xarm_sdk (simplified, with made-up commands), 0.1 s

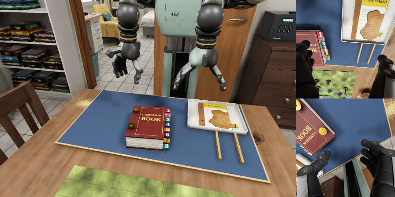R 380 -218 196, -5 -7 -100, -52 -85 8, 70, tips 0 -44 145, 23 43 146, 0 44 147, -23 42 146. L 424 59 196, 0 0 -100, 3 100 0, 126, tips 0 85 139, 23 -83 142, 0 -83 141, -23 -83 141. Base. Camera 1013 -24 506, -83 -15 -54, -17 99 -1
right.set_servo_cartesian([380.1, -217.6, 195.7, 175.2, 0.1, -31.6])
right.set_gripper_position(472)
right.move_thumb(0.0, -44.0, 145.0)
right.move_index(23.0, 42.7, 146.5)
right.move_middle(0.0, 43.6, 146.6)
right.move_ring(-23.0, 42.5, 146.4)
left.set_servo_cartesian([424.3, 59.0, 196.1, 179.7, 0.0, 178.4])
left.set_gripper_position(850)
left.move_thumb(0.0, 84.6, 139.3)
left.move_index(23.0, -82.8, 141.5)
left.move_middle(0.0, -82.7, 141.2)
left.move_ring(-23.0, -82.5, 141.5)
base.move(0.0, 0.0, 0.0)

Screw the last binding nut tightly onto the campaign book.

right.set_servo_cartesian([378.8, -216.7, 195.9, 175.1, 0.1, -31.6])
right.set_gripper_position(475)
right.move_thumb(0.0, -44.5, 145.0)
right.move_index(23.0, 43.1, 146.5)
right.move_middle(0.0, 43.5, 146.5)
right.move_ring(-23.0, 42.8, 146.3)
left.set_servo_cartesian([424.5, 58.4, 195.4, 179.8, 0.0, 178.4])
left.move_thumb(0.0, 84.1, 140.2)
left.move_index(23.0, -82.0, 141.5)
left.move_middle(0.0, -82.1, 141.8)
left.move_ring(-23.0, -82.3, 141.4)
base.move(0.0, -0.1, 0.0)
